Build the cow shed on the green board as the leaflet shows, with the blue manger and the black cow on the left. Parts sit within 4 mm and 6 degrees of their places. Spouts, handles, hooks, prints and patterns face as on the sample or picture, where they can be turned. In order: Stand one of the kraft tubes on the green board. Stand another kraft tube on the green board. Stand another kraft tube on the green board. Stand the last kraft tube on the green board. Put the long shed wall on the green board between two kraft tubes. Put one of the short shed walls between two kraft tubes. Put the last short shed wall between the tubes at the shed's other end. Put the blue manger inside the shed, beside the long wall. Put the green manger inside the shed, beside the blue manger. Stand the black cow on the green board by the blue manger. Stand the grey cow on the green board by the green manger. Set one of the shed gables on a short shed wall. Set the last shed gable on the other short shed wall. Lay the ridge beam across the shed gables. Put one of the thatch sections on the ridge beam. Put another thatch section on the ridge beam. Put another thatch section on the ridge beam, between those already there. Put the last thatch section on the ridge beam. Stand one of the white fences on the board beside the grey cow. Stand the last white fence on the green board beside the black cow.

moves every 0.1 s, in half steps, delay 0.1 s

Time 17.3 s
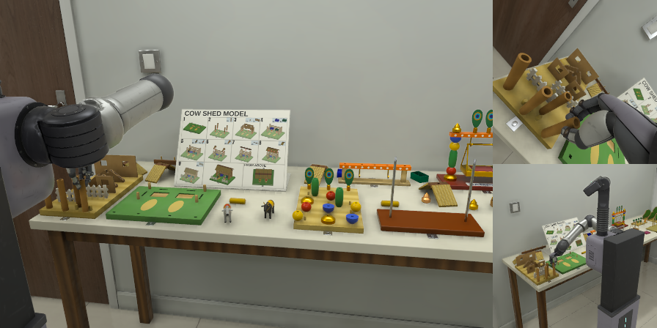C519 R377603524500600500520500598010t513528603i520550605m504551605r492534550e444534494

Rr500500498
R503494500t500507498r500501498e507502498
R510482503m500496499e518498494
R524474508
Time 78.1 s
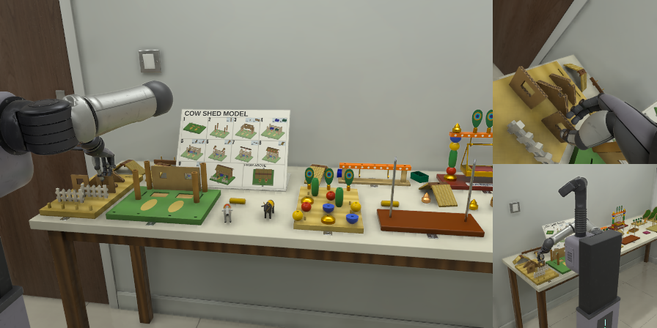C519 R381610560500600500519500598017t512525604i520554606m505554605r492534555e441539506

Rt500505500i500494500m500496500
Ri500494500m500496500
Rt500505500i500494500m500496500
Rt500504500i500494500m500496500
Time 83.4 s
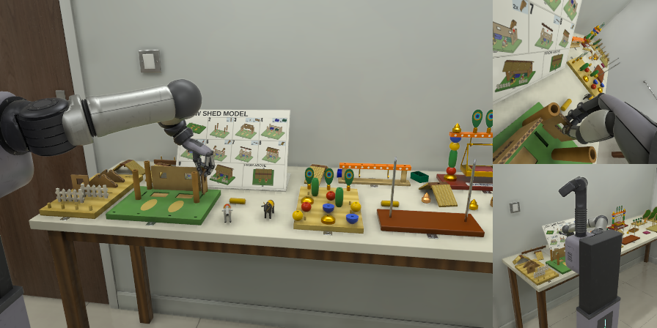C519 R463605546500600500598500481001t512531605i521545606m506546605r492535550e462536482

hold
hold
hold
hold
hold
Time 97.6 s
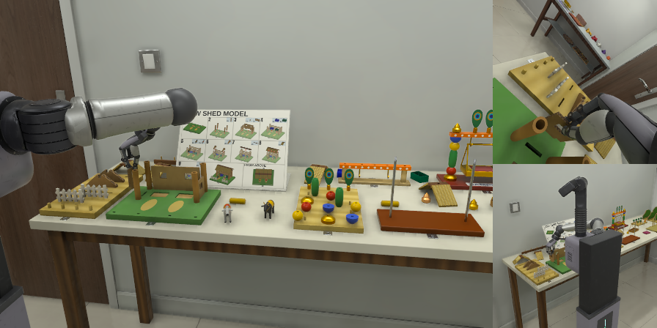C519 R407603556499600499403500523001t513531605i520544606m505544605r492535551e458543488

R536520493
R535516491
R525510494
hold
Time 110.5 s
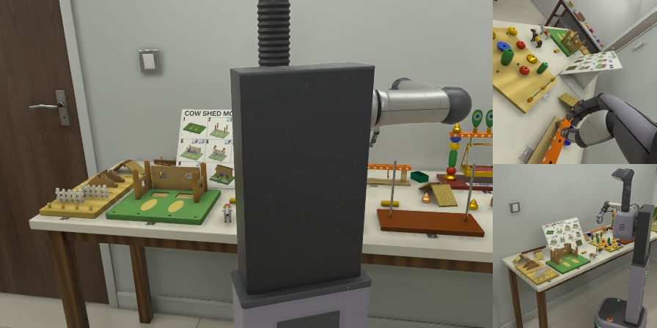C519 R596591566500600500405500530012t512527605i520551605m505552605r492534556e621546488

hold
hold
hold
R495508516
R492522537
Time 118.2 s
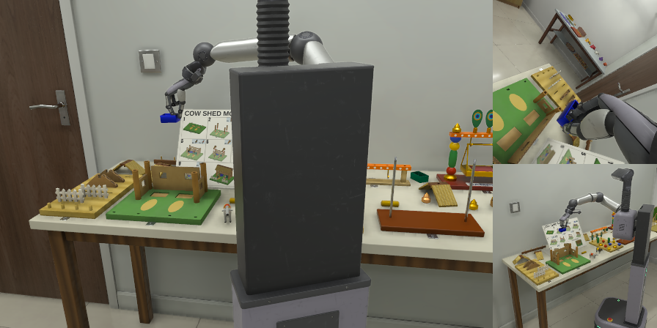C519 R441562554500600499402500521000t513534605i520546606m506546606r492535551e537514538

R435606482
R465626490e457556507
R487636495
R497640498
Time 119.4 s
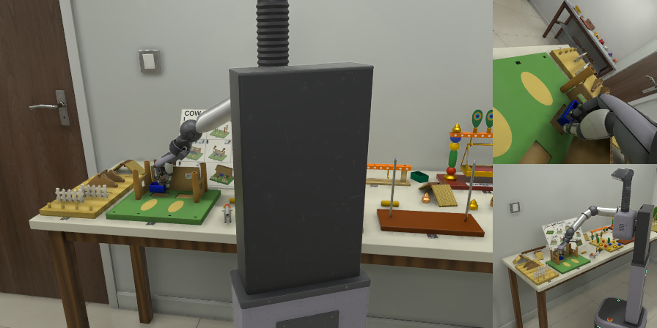C519 R432617552500600500402500520000t513534605i520546606m506546606r492535551e521539539

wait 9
R501500498
Rt502508498r500500499
hold
hold
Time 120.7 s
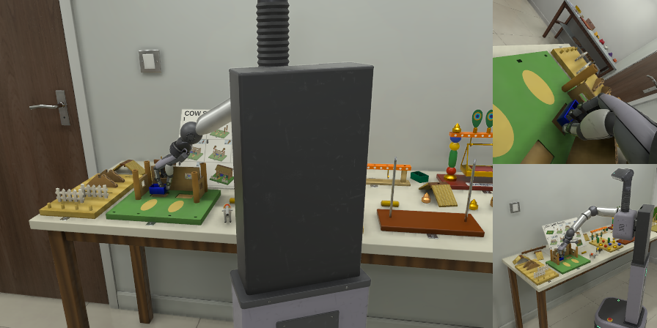C519 R432617552500600500402500520000t513534605i520546606m506546606r492535551e521539539

R502504497500498503500
R504508495502496504500
R504510495502496504500
R502508497
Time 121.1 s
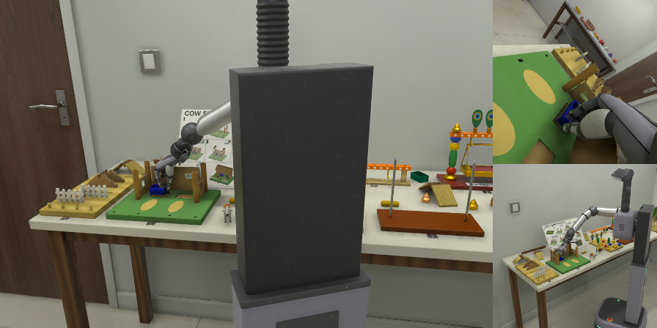C519 R433618551499600501402499519000t513534606i520546606m506546606r492535550e521540539

R500508497502498501500
R500510497
hold
hold
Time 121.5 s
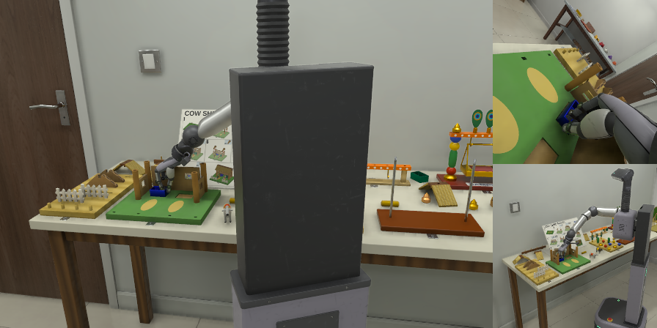C519 R433620551498600501402498518000t513534606i520546606m506546606r492535550e521540539

hold
Rt501506498i500497499m499497499
Rt500502500i500499500m500499500
Rt500499500i500501500m500501500
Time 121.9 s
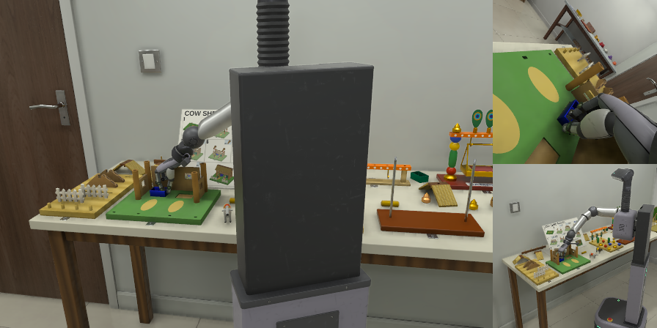C519 R433620551498600501402498518000t513534606i520546606m505546606r492535550e521540539

Rt500498500i500502500m500502500
Rt500497500i500504500m500504500
Rt500496500i500505500m500505500
Rt500493499i499505499m500505499r500499502
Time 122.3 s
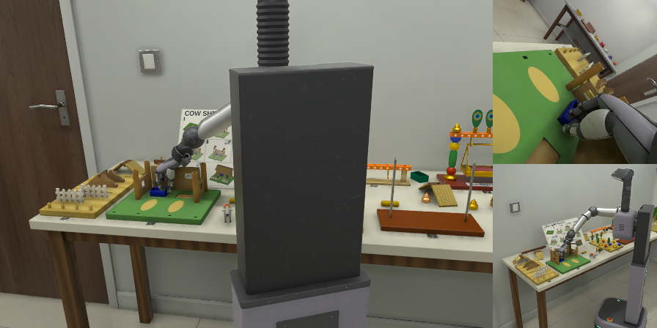C519 R433620551498600501402498518005t513531606i520549606m506549606r492535550e521540539

Rt500495499i499503500r500499504
Rt500497499i500501500m500501500
Rr500500503
hold
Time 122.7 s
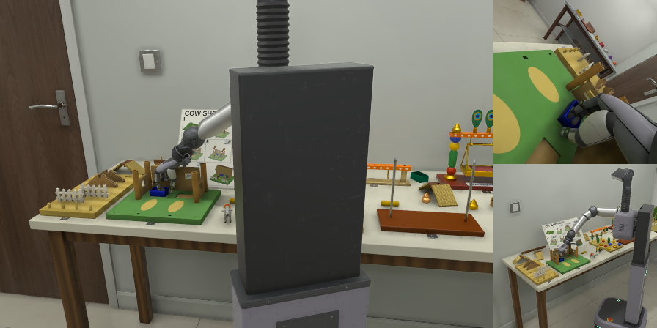C519 R433620551498600501402498518013t513526605i520552606m506552606r492534554e521540539

hold
R500474500r500500501
R500446500e516474505
R500410500e523454506
R507388498500502500500e532436505
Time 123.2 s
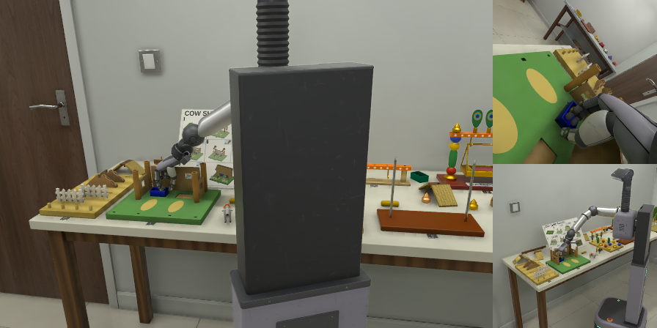C519 R433615551498600502402498518013t513526605i520552606m506552606r492534555e523537539

R533382503500512500500e546412503
R565394505500524497500e561396497
R598426511500536497500e573392491
R620456512498542496500e576400483
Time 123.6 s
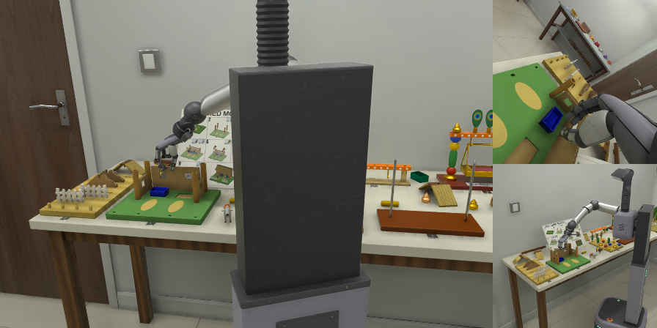C519 R439597552499600502403498526013t513526605i520552606m506552606r492534556e532521539

R631480514498546496500e580416482
R634492513499548494500e582438483
R634498513499550494500e585458488
R633500515499550494500
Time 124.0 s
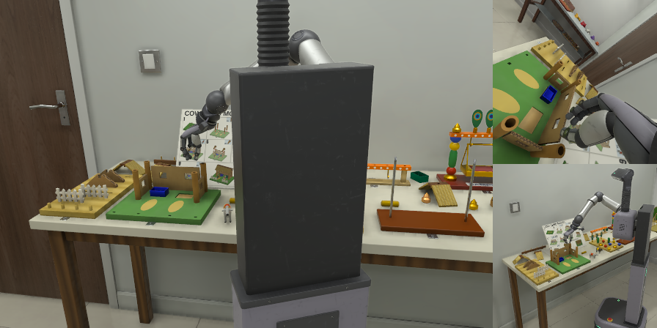C519 R461594555501600502413500550013t513526605i520552606m506552606r492534556e546509536

R635500516499550494500
R635500516498550493500
R633500515498550493500
R633500515499550494500
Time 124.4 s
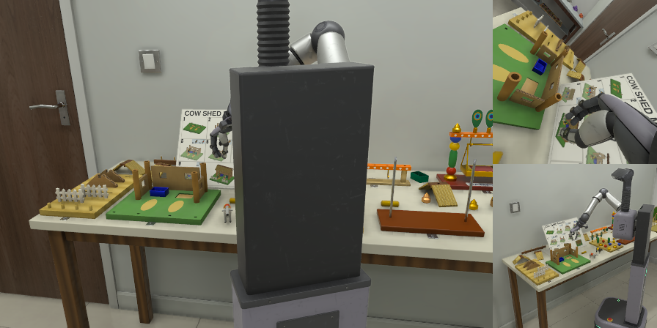C519 R484594558504600500431503573013t513526605i520552606m506552606r492534556e561506534

R633500515499548494500
R633500515499548494500
R633500515501548493500e590504463
R633500515501550493500e589508460
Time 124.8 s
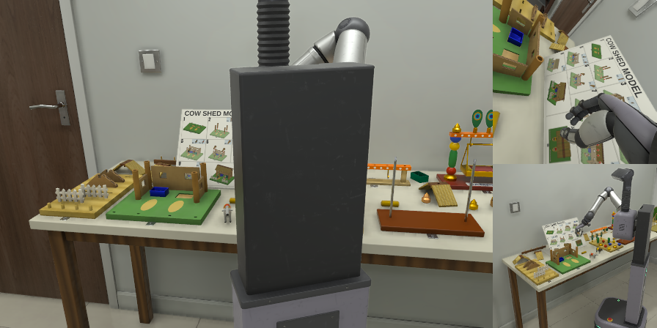C519 R506594560507600498454505589013t513526605i520552606m506552606r492534556e577505529

R633500515499550492500e587512456
R632498517498548493500
R632498517499548494500
R632498517499548494500
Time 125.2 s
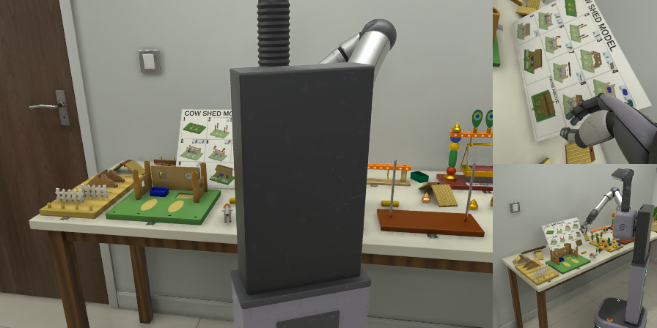C519 R529594563509599495481506598013t513526605i520552606m506552606r492534556e592508521

R633500515501550493500
R633500515499550492500
R633500518499550492500e563532445
R633498518499548494500e556536445
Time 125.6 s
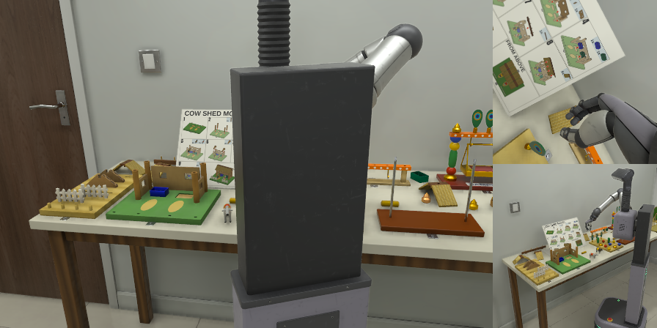C519 R551594566510599492510507599013t513526605i520552606m506552606r492534556e603512511

R633500518499548494500e549534447
R635500516501548493500e538526451
R633500518499550492500e513490467
R633498518499550492500e484450482
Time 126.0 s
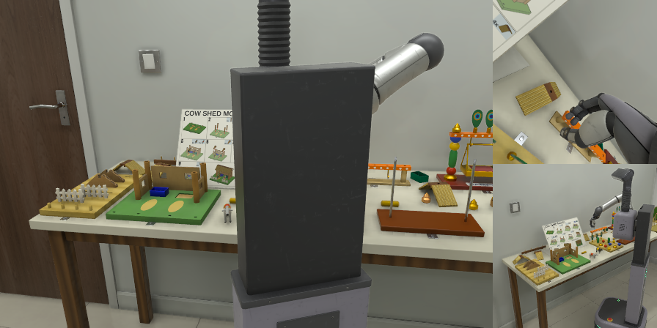C519 R574594569510599489537507593013t513526605i520552606m506552606r492534556e610516503

R635496519501550493500e467434494
R636496517501550493500e458434505
R636496517499550494500e452444519
R637496516499550494500e447452532
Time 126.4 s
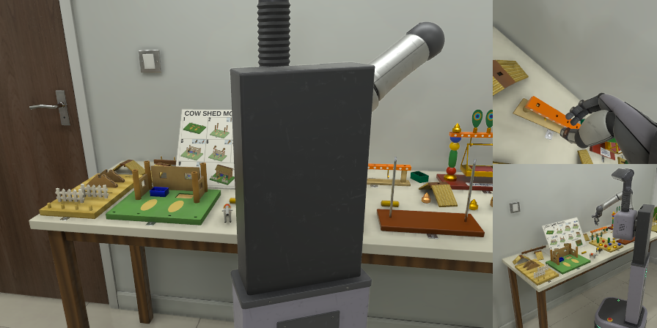C519 R597594571510598485562506578013t513526605i520552606m506552606r492534556e604506503

R636496517501548493500e446466544
R633496518501548493500e451484550
R632498519501548493500e475512549
R632504519501548493500
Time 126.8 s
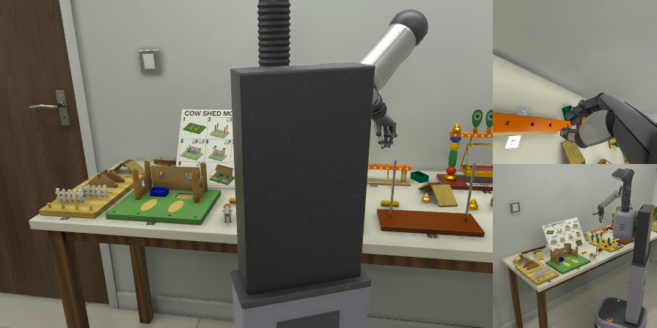C519 R620594574508598482582504557013t513526605i520552606m506552606r492534556e596502511

R629524517501546493500
R619548514499542494500
R582576508501530496500
R546596503e511584541
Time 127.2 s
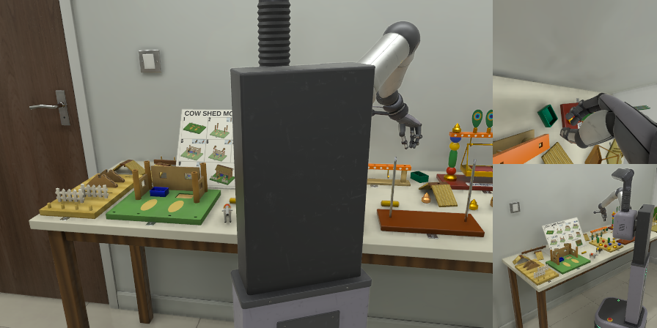C519 R641599577506598480594501534013t513526605i520552606m506552606r492534556e599514519

R517592498e505566532
R504574498501502498500e502552524
R500544497
R498520499
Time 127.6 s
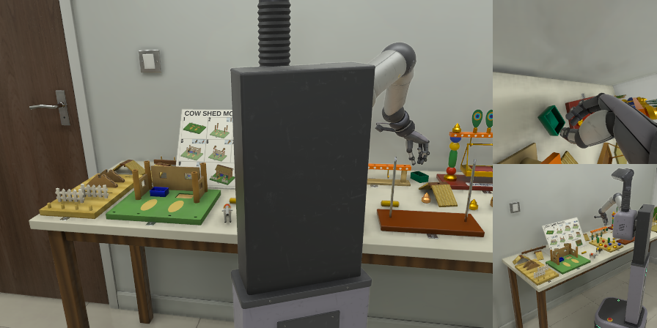C519 R644614577506598479596500529013t513526605i520552606m506552606r492534556e599524523

hold
hold
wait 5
R496496499
hold
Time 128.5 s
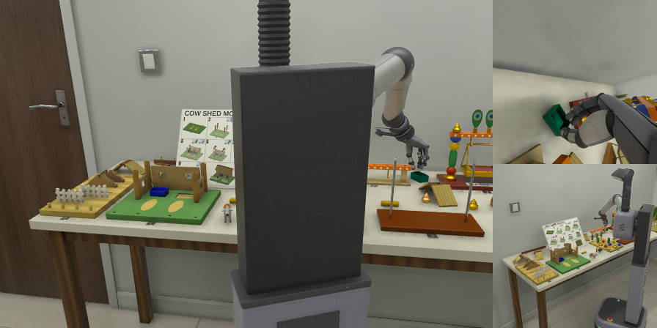C519 R645615577506598480596500529013t513526605i520552606m506552606r492534556e599524524

hold
hold
hold
R498518499
R498538499
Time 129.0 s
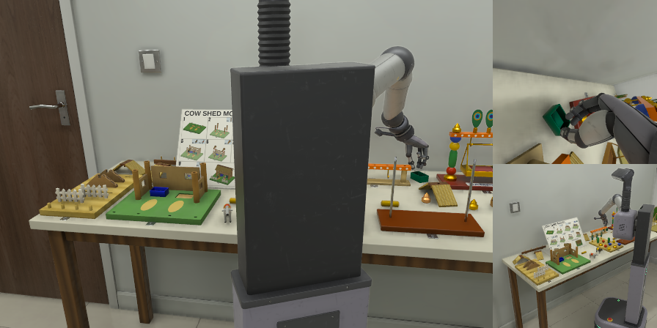C519 R644615578506598480596500529013t513526605i520552606m506552606r492534556e599524524

R498548499
R498544499
R498526499
R497512498
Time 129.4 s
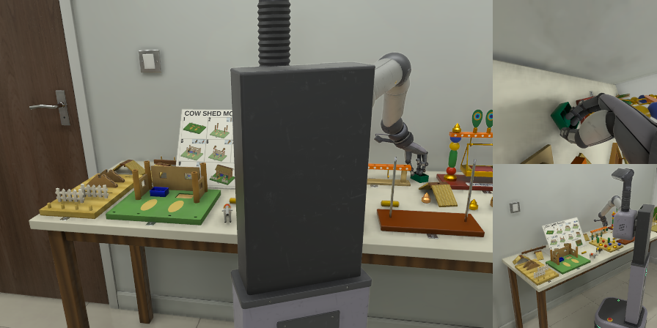C519 R644623578506598479596500529013t513526605i520552606m506552606r492534556e598529526

hold
Rt500505500i500494500m500495500
Rt500506500m500494500
Ri500493500m500494500
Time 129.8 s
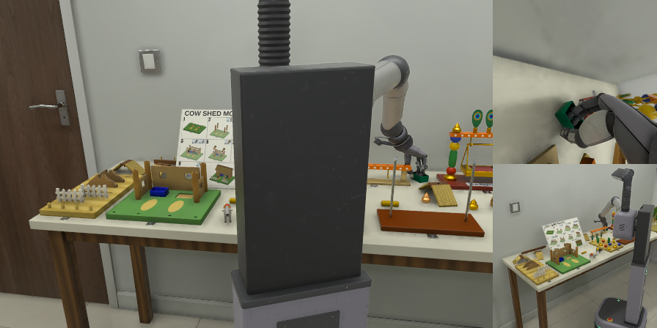C519 R644624578506598480596500529009t513528605i520550606m506550606r492534556e598530527

Rt500505499i500493499m500494499
Rt499505499m500495499
Rt500502499i499498499m500498499
Rt500506498i499498499m499498499r500500498
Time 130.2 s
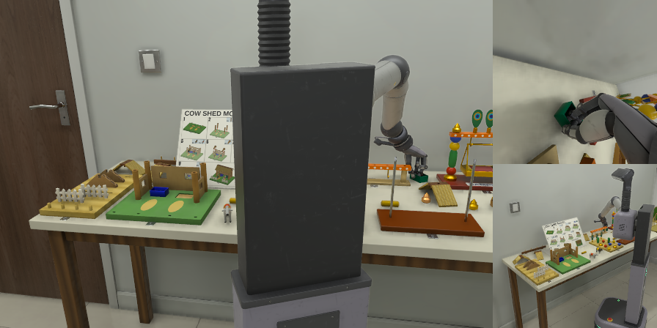C519 R644624578506598480596500529000t513532605i521544606m506544606r492534556e598530527

Rt501506498
Ri499497499r500500497
hold
hold
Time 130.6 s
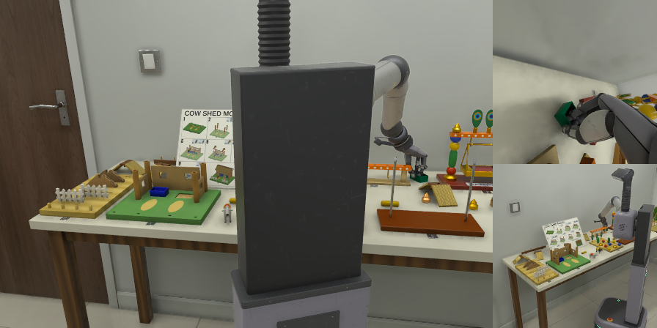C519 R644624578506598480596500529000t513532604i520544606m505545606r492534553e598530527

R498476499r500501498
R498452499
R496416499e512446469
R488392499e510430457
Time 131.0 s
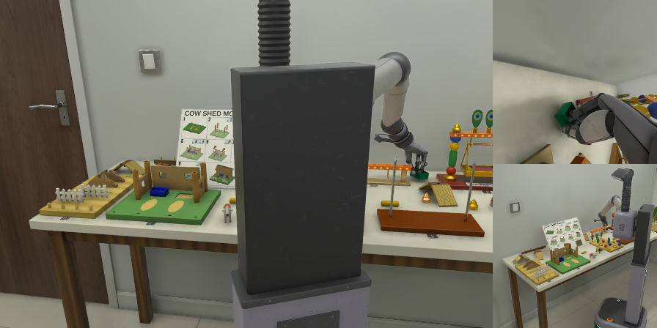C519 R644617578506598480596500530000t513532604i520544606m505545606r492535551e598525525

R465382496500492500500
R438388492500484500500
R407404489500474500500
R386422487500470500500e468412460
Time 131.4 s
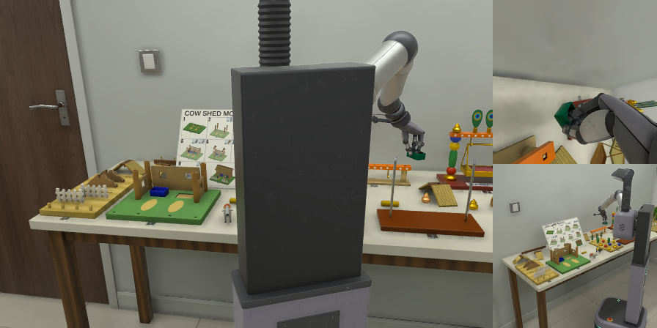C519 R636599577507598481593500537000t513532604i520544606m505545606r492535551e597510517

R374436486500466500500e466422463
R369446486500464500500e463432466
R367450488500464500500e461438469
R366452487500464500500e461446469
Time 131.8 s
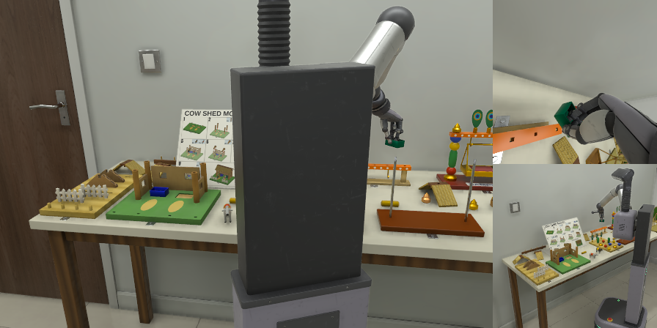C519 R615589575511598483584500555000t513532604i520544606m505545606r492535551e591497511

R366450487500464500500e462450470
R366450487499464502500e462456470
R366450487499462502500e464460472
R366452487497462500500e465466473
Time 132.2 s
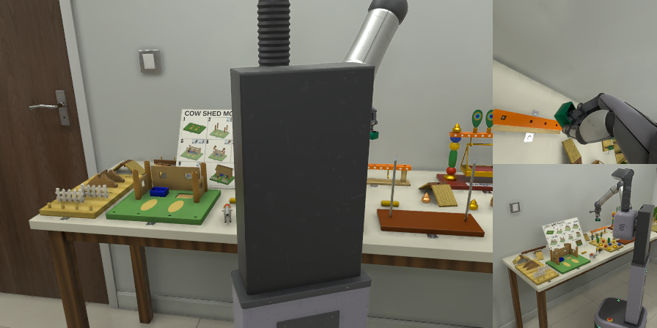C519 R592581573515598486570500571000t513532604i520544606m505545606r492535551e584489506

R366452487500462500500e466470476
R366452487500464500500e466472479
R366452487500464500500e466476481
R367450488500464500500e467478484
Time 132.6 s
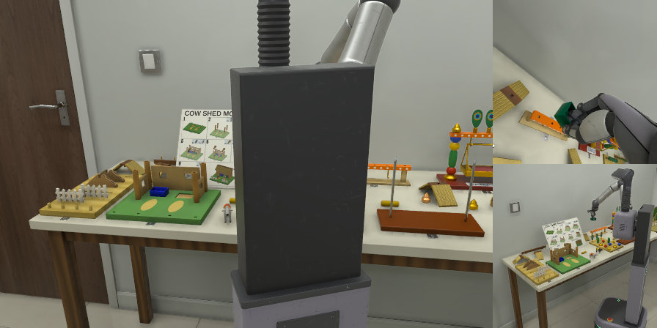C519 R570573572518598489553499585000t513532604i520544606m505545606r492535551e578484503

R367450488500464500500e467482487
R367452488499464502500e466484491
R370454488499464502500e467486494
R377456488499466502500e468488498
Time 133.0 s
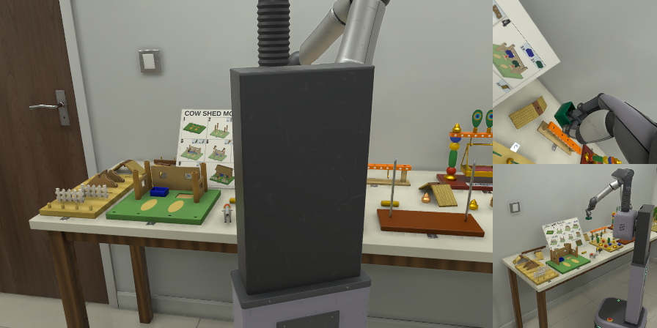C519 R549565570520598493535500594000t513532604i520544606m505545606r492535551e572481501

R399464490500472500500e474492500
R425472492500480500500
R455484496500488500500
hold
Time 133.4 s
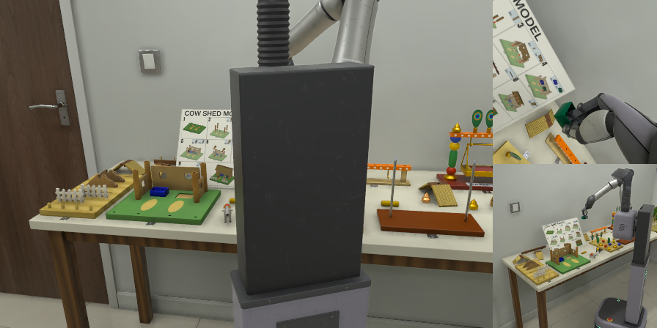C519 R535560569521598496522500598000t513532604i520544606m505545606r492535551e568480501

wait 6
R498500499
hold
hold
B500502499
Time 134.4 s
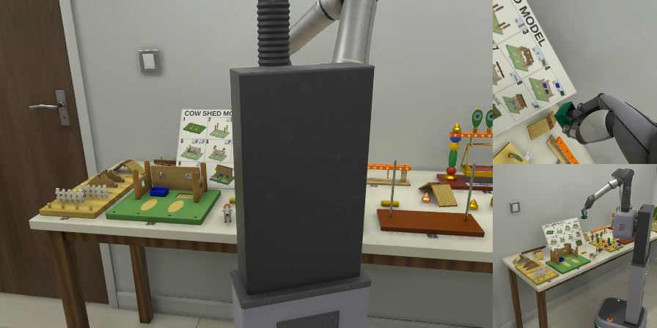C519 R534560569521598496521500598000t513532604i520544606m505545606r492535551e567480501

Rt500505498m500497498 B500507497
B499515494
B498523490
B498530487
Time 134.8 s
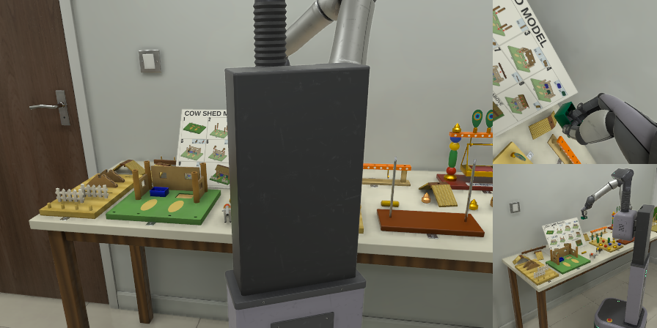C519 R531560567520598495522500597000t513532604i520544606m505544605r492535551e563480498

B498537484
B497544481
B497550478
B497556476
